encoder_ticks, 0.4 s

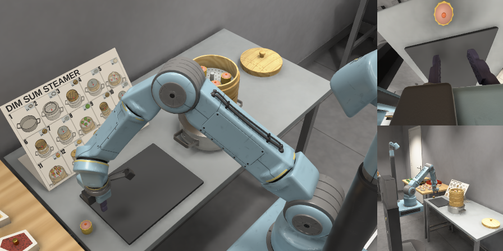R joints -18 50 18 98 -34 42 -51, 527 271 85, 0 0 -100, 100 -2 0, 48. Torso joints 535. Base. Camera -120 596 1085, 49 -51 -70, -72 -70 1
1843,2616,2254,3163,1658,2522,1473,48,535,0,0,2048

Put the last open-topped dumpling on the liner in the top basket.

1790,2665,2244,3116,1655,2513,1510,48,535,0,0,2048
